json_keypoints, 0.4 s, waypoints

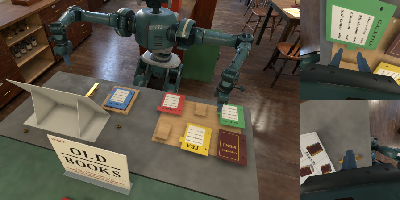R 467 -370 173, -1 0 -100, -99 -14 1, 0. L 325 516 54, -1 -1 -100, 98 17 -1, 44. Base. Camera 1203 509 820, -67 -31 -67, -42 91 1
{"right": {"points": [467.6, -370.3, 293.2, 476.6, -368.8, 173.1, 456.8, -371.6, 173.2]}, "left": {"points": [325.7, 516.4, 173.8, 355.9, 521.1, 53.4, 293.1, 510.0, 54.1]}, "base": [0.0, 0.0, 0.000]}

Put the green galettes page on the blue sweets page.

{"right": {"points": [467.8, -370.4, 292.8, 476.7, -368.6, 172.7, 456.9, -371.5, 172.9]}, "left": {"points": [326.0, 516.4, 147.6, 356.3, 521.3, 27.3, 293.5, 510.1, 28.0]}, "base": [0.1, 0.0, 0.000]}
